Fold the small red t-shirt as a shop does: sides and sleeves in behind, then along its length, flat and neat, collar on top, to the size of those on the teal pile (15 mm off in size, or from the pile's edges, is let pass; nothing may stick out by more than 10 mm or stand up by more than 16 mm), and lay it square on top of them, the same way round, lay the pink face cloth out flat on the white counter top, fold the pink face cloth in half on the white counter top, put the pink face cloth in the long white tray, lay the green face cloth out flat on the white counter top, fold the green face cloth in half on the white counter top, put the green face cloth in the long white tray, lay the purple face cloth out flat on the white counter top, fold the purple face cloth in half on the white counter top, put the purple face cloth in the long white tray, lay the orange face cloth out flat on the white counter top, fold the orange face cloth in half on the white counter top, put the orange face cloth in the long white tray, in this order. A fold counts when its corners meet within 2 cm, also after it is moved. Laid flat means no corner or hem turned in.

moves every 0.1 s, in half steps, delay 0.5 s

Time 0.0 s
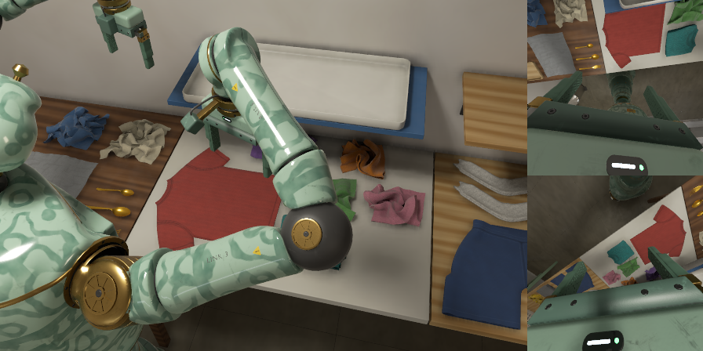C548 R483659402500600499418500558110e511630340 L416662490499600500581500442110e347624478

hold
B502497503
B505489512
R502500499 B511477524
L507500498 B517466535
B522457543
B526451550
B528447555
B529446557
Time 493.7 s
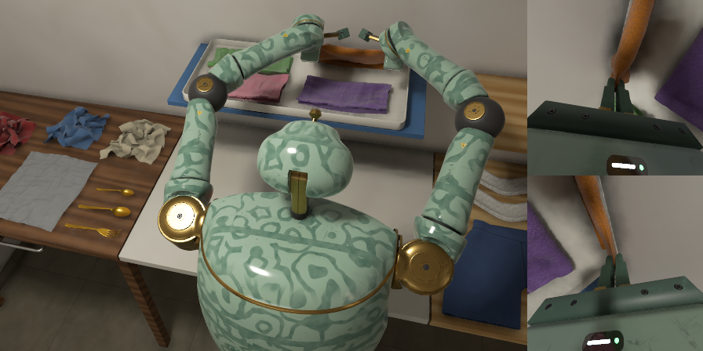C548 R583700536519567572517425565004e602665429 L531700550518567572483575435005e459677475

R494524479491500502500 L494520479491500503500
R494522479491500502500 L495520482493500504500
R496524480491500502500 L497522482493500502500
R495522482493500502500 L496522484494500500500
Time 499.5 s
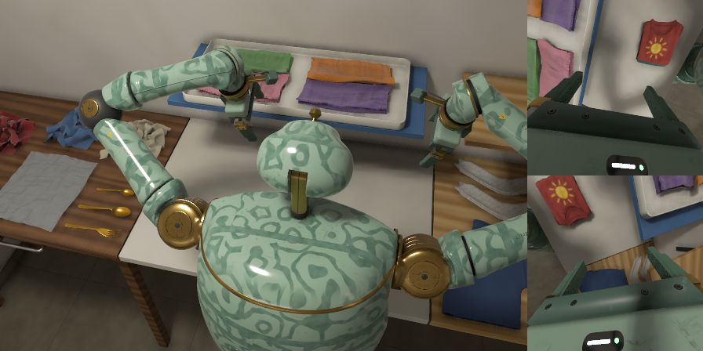C548 R587699450490592538530466589108e639674379 L488699476528592528483534407109e403669454

hold
hold
hold
hold
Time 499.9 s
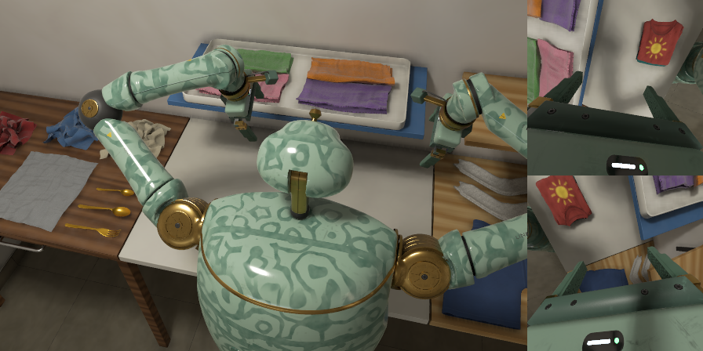C548 R587699450490592538530466589108e639674379 L488699476528592528483534407109e403669454

hold
hold
hold
hold
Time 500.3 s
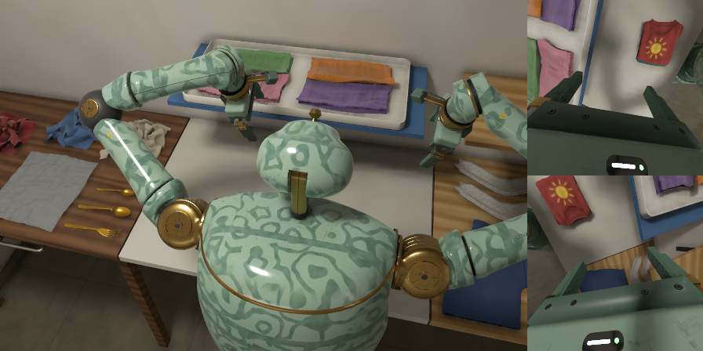C548 R587699450490592538530466589108e639674379 L488699476528592528483534407109e403669454

done
